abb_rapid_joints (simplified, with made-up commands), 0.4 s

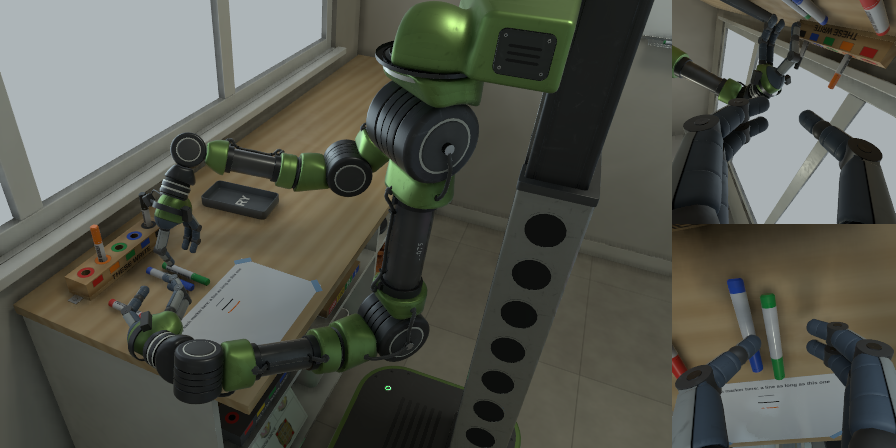R joints -30 37 68 33 -81 125, 606 146 810, 0 0 -100, -7 -100 0, 45, tips 0 -32 145, 12 31 147, -12 30 147. L joints 48 -5 108 73 -66 -150, 501 341 900, 59 -80 0, 78 57 -26, 30, tips 0 24 146, 12 -23 146, -12 -23 146. Torso joints 518. Base. Camera -69 916 1583, 30 -76 -57, -92 -39 4
T_ROB_R: MoveAbsJ [-29.6,37.1,67.7,32.9,-81.5,125.3], v10, fine, tool0;
T_ROB_R: g_MoveTo 45.2;
T_ROB_R: Set_thumb [0.0,-31.9,145.0];
T_ROB_R: Set_index [11.5,30.5,146.9];
T_ROB_R: Set_middle [-11.5,30.2,147.4];
T_ROB_L: MoveAbsJ [48.2,-5.1,107.7,73.4,-66.1,-150.0], v10, fine, tool0;
T_ROB_L: g_MoveTo 29.5;
T_ROB_L: Set_thumb [0.0,23.8,145.6];
T_ROB_L: Set_index [11.5,-22.6,146.2];
T_ROB_L: Set_middle [-11.5,-23.0,146.4];
Set_torso [517.8];
Set_base [0.0,0.0,0.0];

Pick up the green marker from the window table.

T_ROB_R: MoveAbsJ [-29.4,36.6,65.1,33.2,-78.9,123.4], v50, fine, tool0;
T_ROB_R: g_MoveTo 43.9;
T_ROB_R: Set_thumb [0.0,-30.9,145.0];
T_ROB_R: Set_index [11.5,29.7,146.4];
T_ROB_R: Set_middle [-11.5,30.3,146.9];
T_ROB_L: g_MoveTo 29.4;
T_ROB_L: Set_thumb [0.0,23.8,145.5];
T_ROB_L: Set_index [11.5,-22.7,146.2];
T_ROB_L: Set_middle [-11.5,-22.5,146.3];
